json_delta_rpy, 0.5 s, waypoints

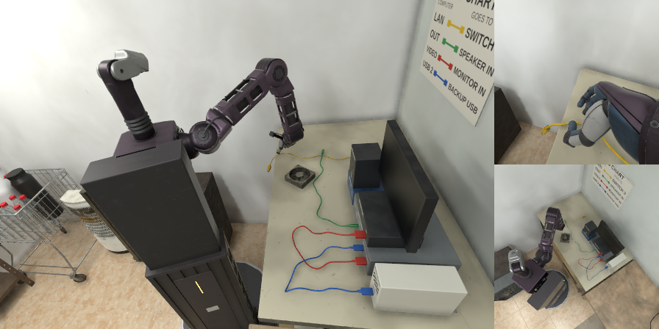R 309 -447 922, 21 42 -88, 89 -45 0, 17, tips 14 19 90, 14 60 91, 5 37 63, -8 34 55, -18 33 50. Base. Camera -642 -239 1632, 79 -4 -62, -19 -97 -18

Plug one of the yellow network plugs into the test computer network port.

{"arm": {"position": {"x": 34.1, "y": 55.0, "z": -19.3}, "rotation": {"roll": -21.3, "pitch": 23.7, "yaw": -7.4}, "grip": 0.22, "thumb": {"thumb_x": 0.0, "thumb_y": -0.1, "thumb_z": 0.0}, "index": {"index_x": -0.1, "index_y": 0.2, "index_z": 0.0}, "middle": {"middle_x": 0.0, "middle_y": 0.1, "middle_z": 0.0}, "ring": {"ring_x": 0.0, "ring_y": 0.0, "ring_z": -0.3}, "little": {"little_x": -0.1, "little_y": 0.0, "little_z": -0.6}}, "base": {"forward": 0.1, "left": 0.0, "turn_left": 0.0}}
